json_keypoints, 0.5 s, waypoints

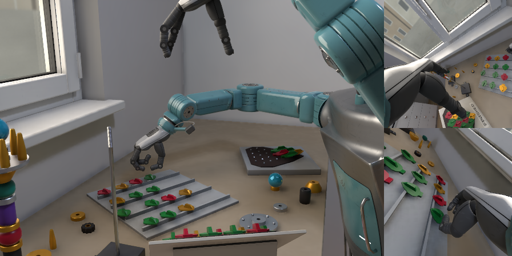R 691 -278 32, 7 6 -100, 96 27 8, 7, tips 18 32 106, 18 62 108, 6 44 74. L 561 87 416, 0 0 -100, -100 0 0, 96, tips 15 12 123, 21 -106 124, 4 -106 125. Base. Camera 618 846 464, -5 -96 -26, -100 6 -1
{"right": {"points": [681.9, -284.6, 151.3, 677.9, -281.6, 30.7, 703.3, -274.4, 32.9], "thumb": [17.6, 31.6, 106.2], "index": [17.8, 62.2, 107.7], "middle": [6.2, 43.9, 74.2]}, "left": {"points": [560.6, 86.9, 535.7, 502.6, 86.9, 415.7, 618.6, 87.0, 415.7], "thumb": [15.2, 12.0, 123.1], "index": [21.2, -105.7, 124.2], "middle": [4.1, -106.2, 125.3]}, "base": [0.0, 0.0, 0.000]}

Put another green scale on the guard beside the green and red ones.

{"right": {"points": [677.8, -259.9, 137.6, 674.0, -262.3, 17.3, 693.5, -256.8, 18.3], "thumb": [17.6, 36.5, 106.3], "index": [18.6, 52.8, 108.0], "middle": [6.4, 43.1, 73.4]}, "left": {"points": [560.7, 87.0, 535.6, 502.8, 87.0, 415.6, 618.8, 87.1, 415.6]}, "base": [-0.2, 0.4, 0.000]}
